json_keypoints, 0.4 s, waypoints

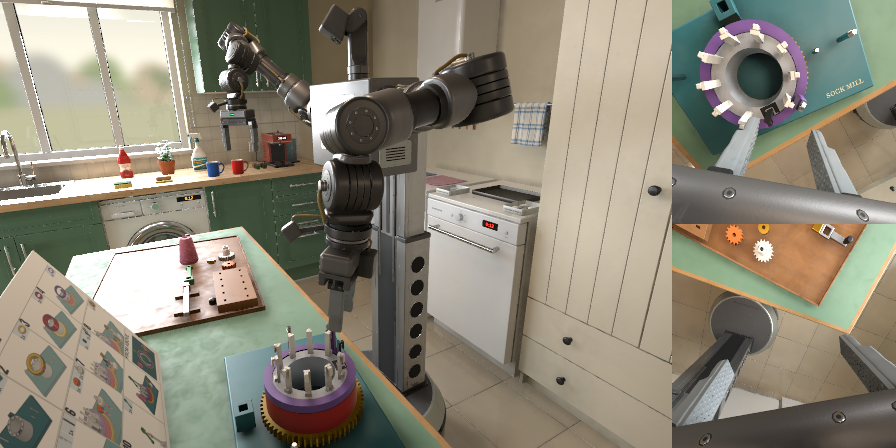R 371 -228 347, 0 0 -100, 50 -87 0, 110. L 477 588 161, 8 -8 -99, -74 -67 0, 50. Base. Camera 743 1053 482, -47 -83 -31, -86 50 -4
{"right": {"points": [370.8, -228.3, 466.6, 338.5, -171.9, 346.6, 403.7, -284.4, 346.6]}, "left": {"points": [468.4, 597.1, 280.4, 451.4, 563.8, 161.1, 503.4, 611.3, 161.2]}, "base": [0.0, 0.0, 0.000]}

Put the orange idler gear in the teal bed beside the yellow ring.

{"right": {"points": [371.9, -228.3, 466.3, 339.6, -171.9, 346.2, 404.8, -284.4, 346.3]}, "left": {"points": [467.9, 595.7, 280.3, 448.9, 560.5, 161.1, 504.1, 611.0, 160.9]}}
